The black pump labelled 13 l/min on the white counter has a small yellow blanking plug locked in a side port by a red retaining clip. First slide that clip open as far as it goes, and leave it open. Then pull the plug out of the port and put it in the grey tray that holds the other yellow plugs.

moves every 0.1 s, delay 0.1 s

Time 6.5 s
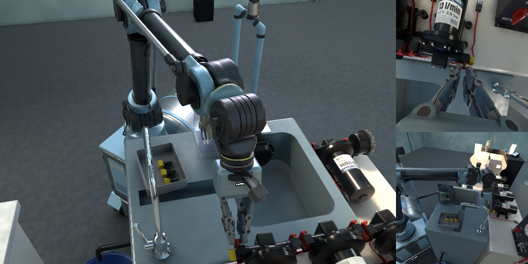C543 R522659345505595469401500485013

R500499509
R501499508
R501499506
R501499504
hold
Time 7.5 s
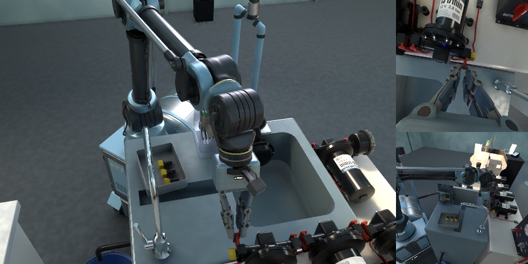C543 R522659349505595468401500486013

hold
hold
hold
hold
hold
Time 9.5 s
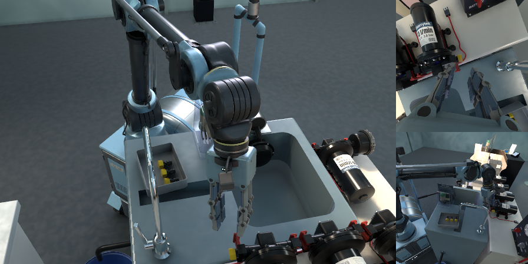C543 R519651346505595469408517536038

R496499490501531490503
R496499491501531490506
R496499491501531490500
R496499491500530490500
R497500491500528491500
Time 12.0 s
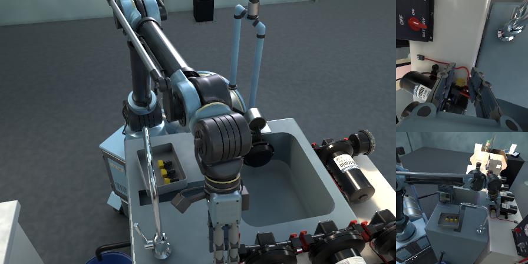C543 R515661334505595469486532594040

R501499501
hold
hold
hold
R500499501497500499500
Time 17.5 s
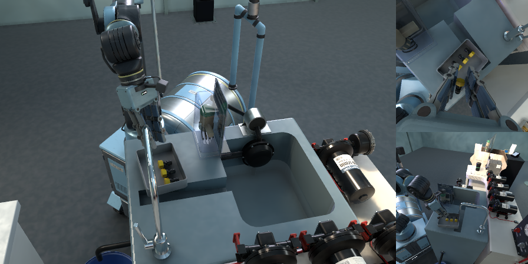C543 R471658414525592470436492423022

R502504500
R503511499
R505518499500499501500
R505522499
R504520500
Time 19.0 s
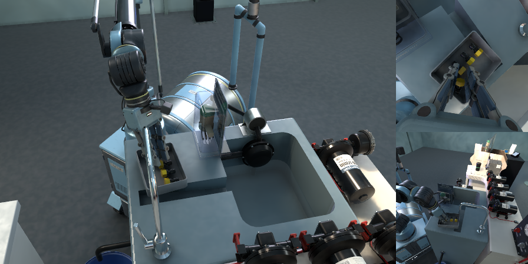C543 R473674412524592470437492423022

R501499501500500500507
hold
hold
R501495501
R501489501
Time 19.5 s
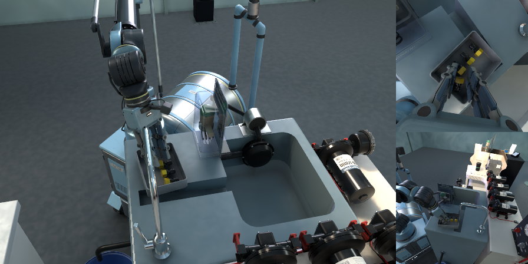C543 R473674413525592470437492423029

R501481501
R501474502
R501467505500500500516
R500460509
R499456512499500500530
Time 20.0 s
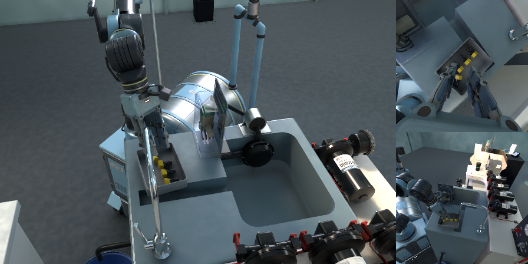C543 R473664413524592470437492423032

R498455514
R498460514500500500514
R499469511
R500481507
R501491503
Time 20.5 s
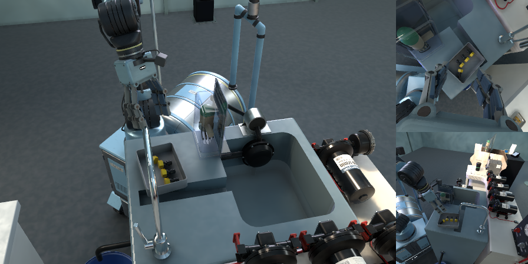C543 R471643419524592470437492423070

hold
hold
hold
hold
hold
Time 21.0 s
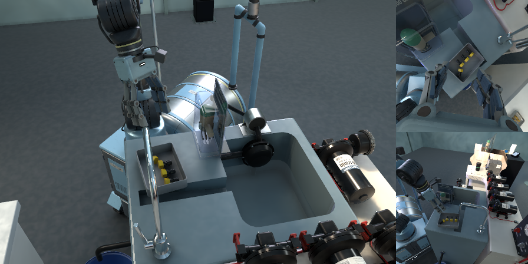C543 R471641420525592470437492423070

hold
hold
hold
hold
hold
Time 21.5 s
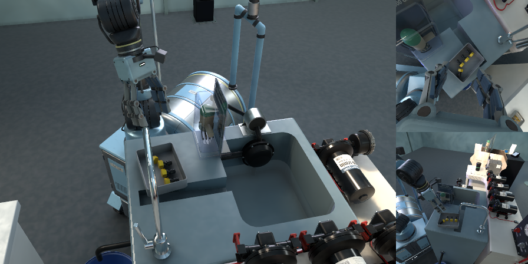C543 R471641420525592470437492423070

hold
hold
hold
hold
hold
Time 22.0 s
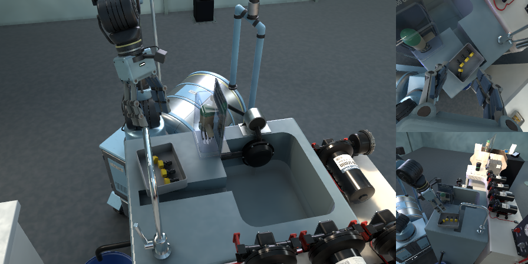C543 R471641420525592470437492423070

hold
hold
hold
hold
hold
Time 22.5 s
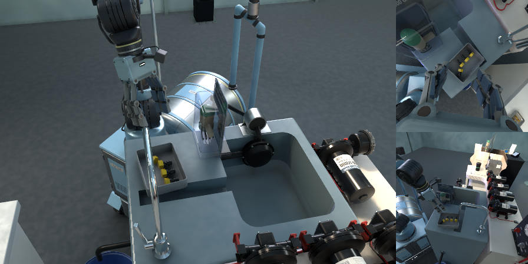C543 R471641420525592470437492423070

done
